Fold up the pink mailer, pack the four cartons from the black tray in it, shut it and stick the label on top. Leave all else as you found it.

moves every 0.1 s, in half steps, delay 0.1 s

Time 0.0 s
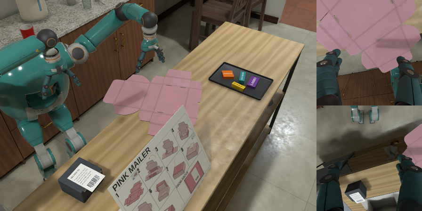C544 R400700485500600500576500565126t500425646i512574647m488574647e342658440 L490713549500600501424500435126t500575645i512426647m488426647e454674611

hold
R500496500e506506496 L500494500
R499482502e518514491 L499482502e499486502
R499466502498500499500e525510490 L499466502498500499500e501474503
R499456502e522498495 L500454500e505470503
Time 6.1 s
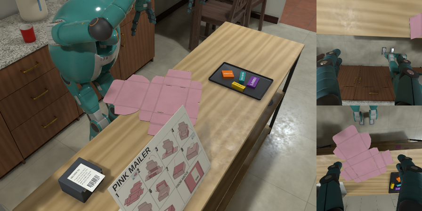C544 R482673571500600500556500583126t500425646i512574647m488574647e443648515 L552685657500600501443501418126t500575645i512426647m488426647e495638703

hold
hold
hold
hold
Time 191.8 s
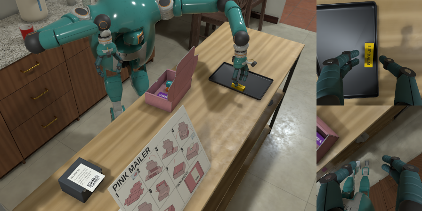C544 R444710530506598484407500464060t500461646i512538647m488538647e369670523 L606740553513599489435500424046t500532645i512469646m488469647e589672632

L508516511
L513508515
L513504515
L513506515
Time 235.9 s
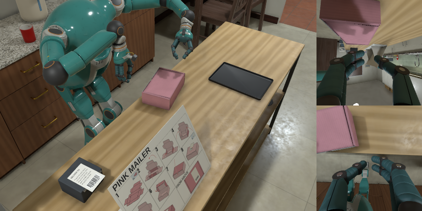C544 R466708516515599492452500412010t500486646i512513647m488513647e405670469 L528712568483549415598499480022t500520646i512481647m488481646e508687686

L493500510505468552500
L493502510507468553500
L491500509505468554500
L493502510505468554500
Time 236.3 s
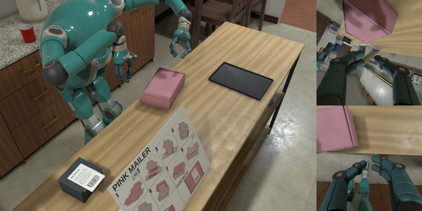C544 R466708516515599492452500412010t500486646i512513647m488513647e406670469 L527712570486547413592538506022t500520646i512481647m488481646e506683689

L493502510505470554500
L493502510503470553500
L490504511503470553500
L491502509502470555500
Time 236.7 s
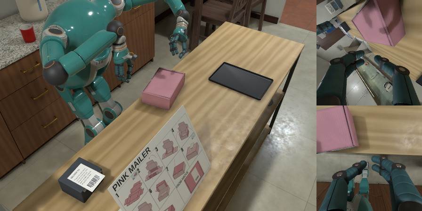C544 R466708516515599492452500412010t500486646i512513647m488513647e405670469 L525712572489544411566571527022t500520646i512481647m488481646e504679693

L493502510502470555500
L493504510502470555500
L493504510502472555500
L495504506502480541500
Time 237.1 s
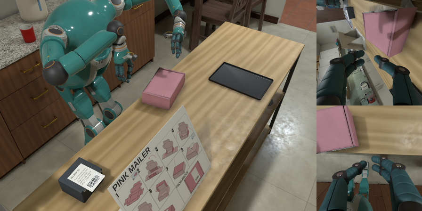C544 R466708516515599492452500412010t500486646i512513647m488513647e406670469 L524712574491542410529588538022t500520646i512481647m488481646e502676696

L498502504
hold
L500500500500500500500
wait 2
B501499499
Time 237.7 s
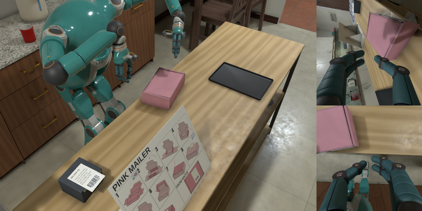C544 R466708516515599492452500412010t500486646i512513647m488513647e406670469 L523713575493541409503591541022t500520646i512481647m488481646e501675697

B502497496
B504493493
B506488489
B507484485
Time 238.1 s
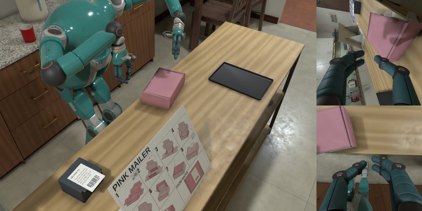C544 R465708513515599492451500413010t500486646i512513647m488513647e404670467 L522713571491541409504591541022t500520646i512481647m488481646e502675694

B509481482
R500500500 B511479479
B512476476
B513472473
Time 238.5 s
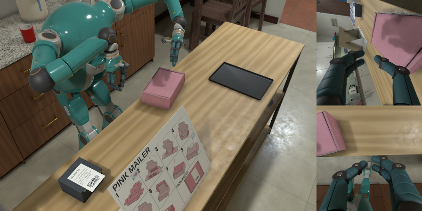C544 R458708499515598491446500416010t500486646i512513647m488513647e396670458 L520713553486541410506591540022t500520646i512481647m488481646e507675679

B514469470
B515468468
B516466467
B517464466
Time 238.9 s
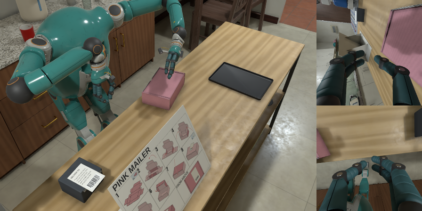C544 R447708478514599490438500421010t500486646i512513647m488513647e382670444 L513713526477541412510591540022t500520646i512481647m488481646e512675653

B518463464
B518462463
B518462462
B518462463
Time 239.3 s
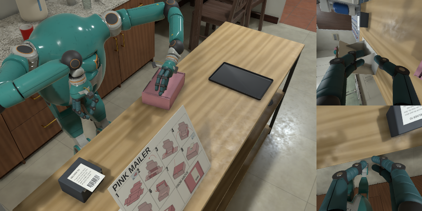C544 R431708454512599488430500429010t500486646i512513647m488513647e363670428 L502713495468541415514591538022t500520646i512481647m488481646e515675622

B517462463
B517462464
B517464465
B517466466
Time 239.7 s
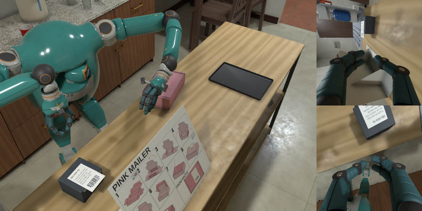C544 R412708432511599487422500437010t500486646i512513647m488513647e341670414 L487713465458541419519591536022t500520646i512481647m488481646e515675589

B516467468
B514469470
B513472473
B512475475
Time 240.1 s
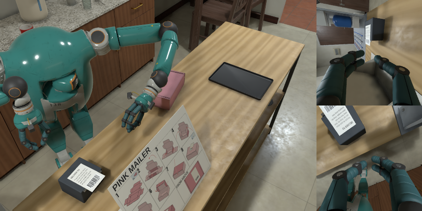C544 R394708415510599486416500445010t500486646i512513647m488513647e321670404 L472713440450541423522591535022t500520646i512481647m488481646e511675561

B511478478
B510481481
B508484485
B506487488
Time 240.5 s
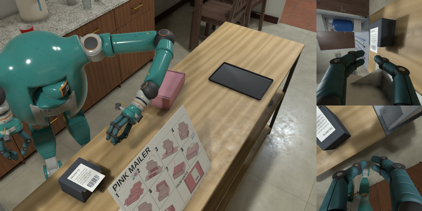C544 R381708405509599485413500451010t500486646i512513647m488513647e306670398 L461713425446541427524591533022t500520646i512481647m488481646e507675541

B504491491
B502496495
hold
hold
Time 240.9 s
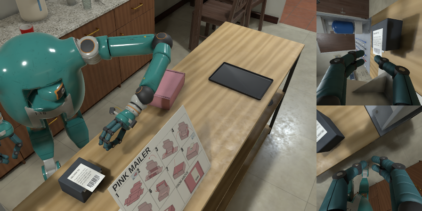C544 R376708402508599485412500453010t500486646i512513647m488513647e300670396 L456713420444541428525591532022t500520646i512481647m488481646e505675534

hold
hold
hold
hold
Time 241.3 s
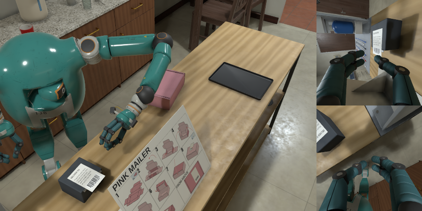C544 R377708402508599485412500453010t500486646i512513647m488513647e301670396 L457713420444541428525591532022t500520646i512481647m488481646e505675534

hold
L505530489496504503500
L508558479492506507500
L510570476491508509500
L508566475490508506500
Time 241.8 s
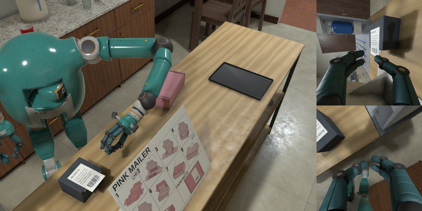C544 R377708402508599485412500453010t500486646i512513647m488513647e301670396 L457719418441537428523593529022t500520646i512481647m488481646e506682532

L503556472492508507500
L498544468493510505500
L489530463496514504500
L482518460496516503500
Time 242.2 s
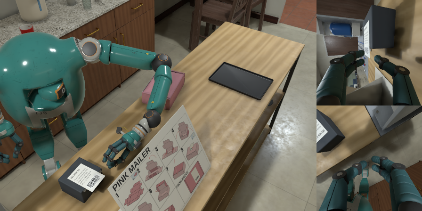C544 R377708402508599485412500453010t500486646i512513647m488513647e301670396 L458731412434530431520596521022t500520646i512481647m488481646e504698525

L481510462497516501500
L481506466500516500500
L484502470500516500500
L487500473500516500500
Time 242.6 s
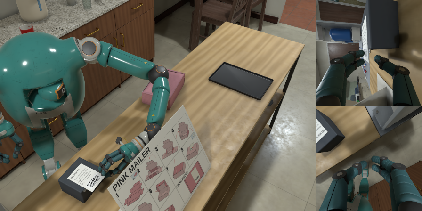C544 R377708402508599485412500453010t500486646i512513647m488513647e301670396 L454734404425527439521596517022t500520646i512481647m488481646e501704513

L487500476500516500500
L487500478501514498500
L491500487501508498500
hold
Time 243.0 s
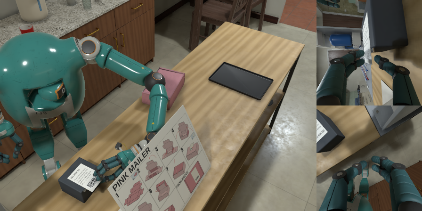C544 R377708402508599485412500453010t500486646i512513647m488513647e301670396 L451734399419527449523596514022t500520646i512481647m488481646e497706502

hold
hold
Lt500496500i500505500m500504500
L500498500t500495500i500506500m500505500
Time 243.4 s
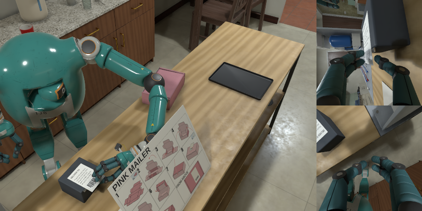C544 R377708402508599485412500453010t500486646i512513647m488513647e301670396 L450734398418528450524596514022t500520646i512481647m488481646e497706501

Lt500495500i500506500
Lt500495500i500506500m500505500
Lt500495500i500506500m500505500
Lt500495500i500506500m500505500
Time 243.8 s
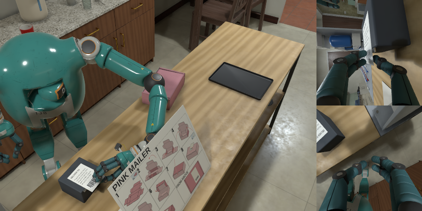C544 R377708402508599485412500453010t500486646i512513647m488513647e301670396 L450734398418528450524596514012t500515646i512487647m488486646e497705501

Lt500495500i500506500m500505500
Lt500495500i500505499m500505500
Lt500495500i500501499m500505500
Lt500498499i500504498m500501499
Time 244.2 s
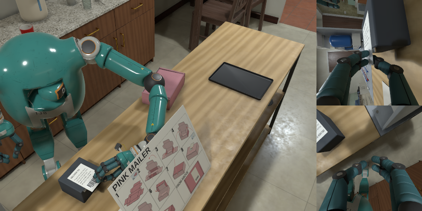C544 R377708402508599485412500453010t500486646i512513647m488513647e301670396 L450734398418528450524596514000t500509646i512492648m488491647e497705501

Lt500495497i500507497m500504498
Lt500492495i500509496m500506496
Li500508497m500506497
Lt500492496i500508497
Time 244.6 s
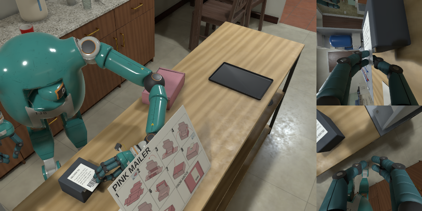C544 R377708402508599485412500453010t500486646i512513647m488513647e301670396 L450734398418528450524596514000t500508645i512493647m488493646e497705501

hold
hold
L500492500
L500484500
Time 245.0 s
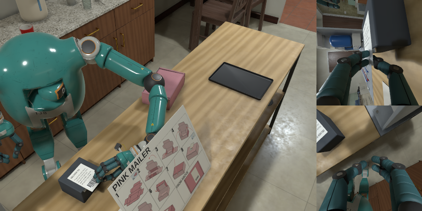C544 R377708402508599485412500453010t500486646i512513647m488513647e301670396 L450734398418528450524596514000t500508645i512494647m488493646e497705501

L500478500
L500478500i500506498
L502476501
L500474500
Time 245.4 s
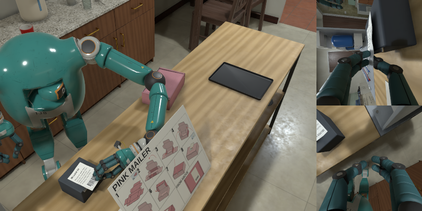C544 R377708402508599485412500453010t500486646i512513647m488513647e301670396 L450730398418528450524596514000t500506644i512495646m488494646e498703501

L500470500
L497472501
L497482501
hold
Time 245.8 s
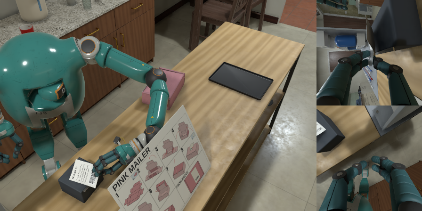C544 R377708402508599485412500453010t500486646i512513647m488513647e301670396 L450724398418528450524596514000t500507644i512495647m488494645e499700502

hold
hold
R505500503501498498500t500506500i500495500m500494500 L496480509499494502500
R513500509500494496500 L488460519499486502500
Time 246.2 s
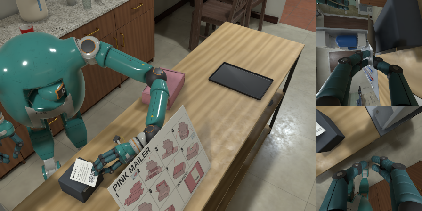C544 R377708402508599485412500453010t500486646i512513647m488513647e301670396 L450723398418528450524596514000t500507644i512495647m488494645e499699502

R529502523499486488500t500506500i500495500m500494500 L489456530500484500500i500507497
R546502534500478482500t500505500i500495500m500495500 L495462538500488500500
R555502538501474480500t500503499i500498499m500498499 L506474546500494500500
R556502539501474480500t500506497i500495498m500495498 L518484554
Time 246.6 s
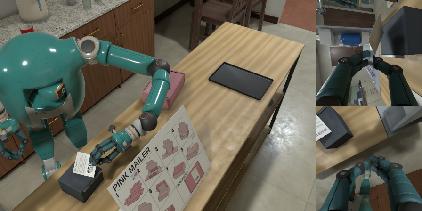C544 R383708407518597486418507444000t500493646i512508647m488507647e303671395 L448714404424527441522596516000t500507644i512495647m488494645e503693512

R556504539501476480500t500509496i500493497m500493497 L527492563500504500500
R556504539499476479500 L532496570500506500500
R556504539499474479500t500502500i500499500m500498500 L533498572500508500500
R555502538502474479500 L533498572500508500500
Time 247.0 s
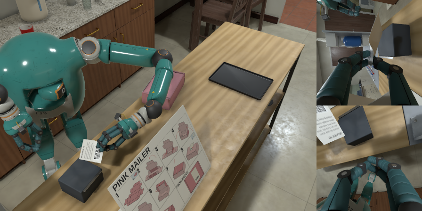C544 R394709415532594491430517431000t500496644i512504646m488504646e309676394 L453712416423528442522596516000t500507644i512495647m488494645e505689526

R555504538502474479500m500498499 L533498572499508502500
R555504538499474479500t500502499 L534500571499508502500
R556504539499474479500m500498499 L534500571500508500500
R557504537501474480500e530524499 L532498570502506501500
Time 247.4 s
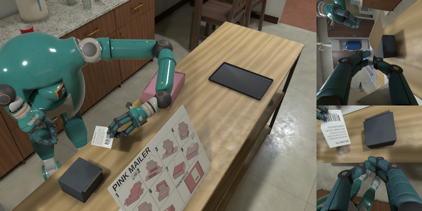C544 R409709425549587500451528417000t500496645i512505646m488504646e316682393 L461712434420527446523596515000t500507644i512495647m488494645e505684539

R556504537501476480500 L524498555502506501500
R550502534501478480500 L517500538
R530504521502486487500 L509500518500502500500
R510502507500494496500
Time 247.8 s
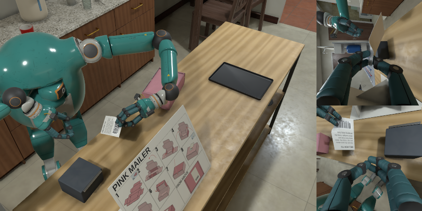C544 R421710433561579511472534410000t500496645i512505646m488504646e323687393 L466711447418527450523596515000t500507644i512495647m488494645e504678548

hold
L500502500
hold
hold
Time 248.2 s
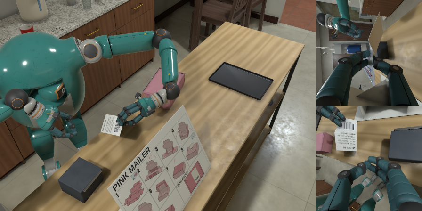C544 R422710434562577512475534409000t500496645i512505646m488504646e323688393 L467711447418527450523596514000t500507644i512495647m488494645e504678548

hold
hold
hold
Lt500494498i500508496m500504499
hold
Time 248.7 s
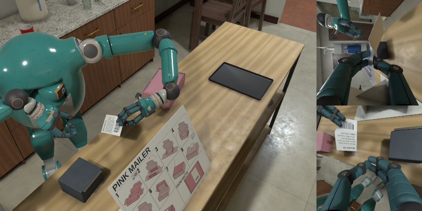C544 R422710434562577512475534409000t500496645i512505646m488504646e323688393 L467711447418527450523596514000t500507644i512495647m488494645e504678548

hold
hold
hold
hold
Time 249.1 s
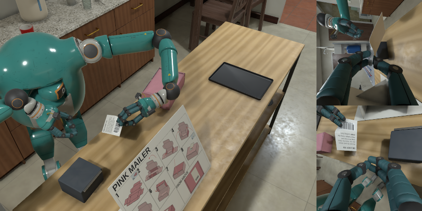C544 R422710434562577512475534409000t500496645i512505646m488504646e323688393 L467711447418527450523596514000t500507645i512496646m488494646e504678548

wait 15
Li500506497
hold
hold
hold
hold
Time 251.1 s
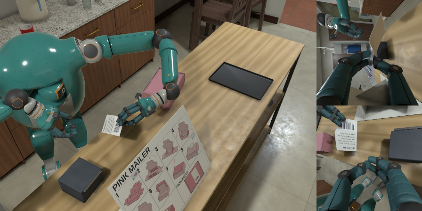C544 R422710434562577512475534409000t500496645i512505646m488504646e323688393 L467711447418527450523596514000t500507645i512496646m488494646e504678548

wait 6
Lm500505497
hold
hold
hold
hold
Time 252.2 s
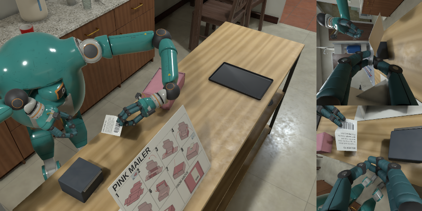C544 R422710434562577512475534409000t500496645i512505646m488504646e323688393 L467711447418527450523596514000t500507645i512496646m488494646e504678548

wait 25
B499503501
B497506502
B495510502
B493514503
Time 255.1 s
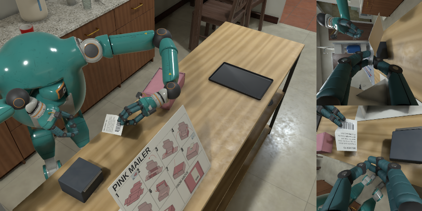C544 R424710436562577513475535409000t500496645i512505646m488504646e324688394 L468711449418527450523596515000t500507645i512496646m488494646e504678549

B491517504
B489520505
B487524505
B486527506
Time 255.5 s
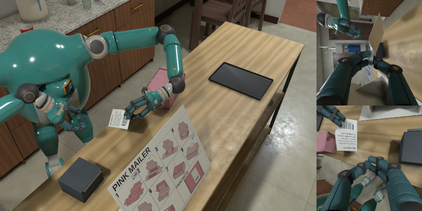C544 R430710444562577514477535409000t500496645i512505646m488504646e330688400 L474711458419527449523596515000t500507645i512496646m488494645e509678558

B485529507
B484531508
B483532508
B482534508
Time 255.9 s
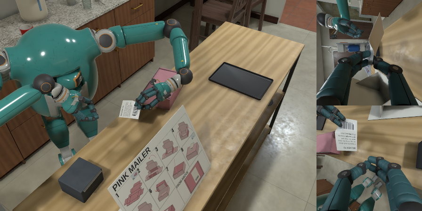C544 R440710458561577515479534409000t500496645i512505646m488504646e341688412 L484711473420527447523596515000t500507645i512496646m488494646e516678573

B481536508
B480537509
Lm500504499 B480538509
B480538509
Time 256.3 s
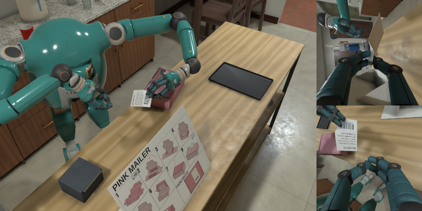C544 R451710476561577516481534408000t500496645i512505646m488504646e353688426 L495711491421527445522596516000t500507645i512496646m488494646e524678592

B480537509
B481536509
B481536509
B482535508
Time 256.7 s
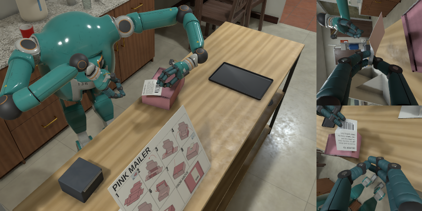C544 R463710494561577518484534408000t500496645i512505646m488504646e366688441 L506711511423527443522596516000t500507645i512496646m488493646e532678612

B483533508
B484530507
B485528507
B486526506
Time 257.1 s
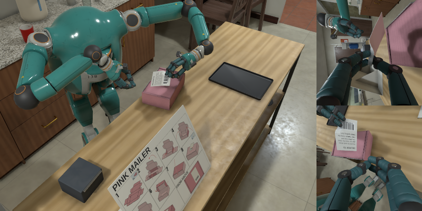C544 R472710509560578519486534407000t500496645i512505646m488504646e378688455 L515711527424527441521596517000t500507645i512496646m488493646e539678630

B488523505
B490519505
B492516504
B493513503
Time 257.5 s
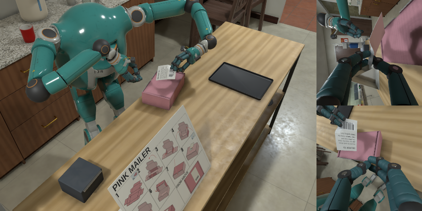C544 R479710520560578520487534407000t500496645i512505646m488504646e385688465 L521711539425527440521596517000t500507645i512496646m488493646e544678643

B495509502
B497506502
hold
hold
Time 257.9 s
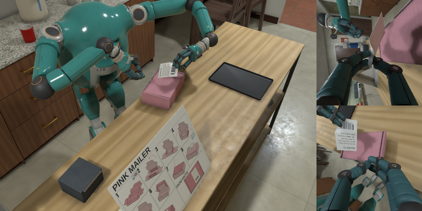C544 R481710525560577521488534407000t500496645i512505646m488504646e388688470 L523711544426527439521596517000t500507645i512496646m488493646e545678648

hold
hold
hold
hold
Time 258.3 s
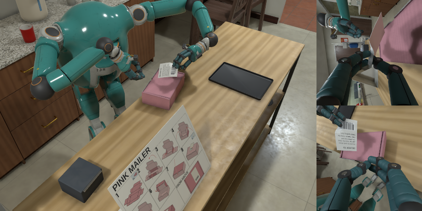C544 R481710524560577521488534407000t500496645i512505646m488504646e388688470 L523711543426527439521596517000t500507645i512496646m488493646e545678648

hold
hold
Li500506498m500505498
hold
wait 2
